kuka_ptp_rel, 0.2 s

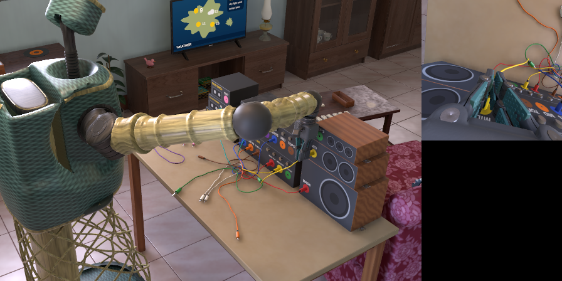R joints 127 55 41 95 110 74 -151, 754 -450 241, -3 0 -100, 2 100 0, 5. Torso joints 649. Base. Camera -526 -1670 1350, 49 70 -52, 83 -56 1

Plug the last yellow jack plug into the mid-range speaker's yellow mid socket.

PTP_REL {A1 0.54, A2 0.62, A3 -0.21, A4 0.92, A5 -0.36, A6 0.09, A7 0.37}
GRIP(0.0)
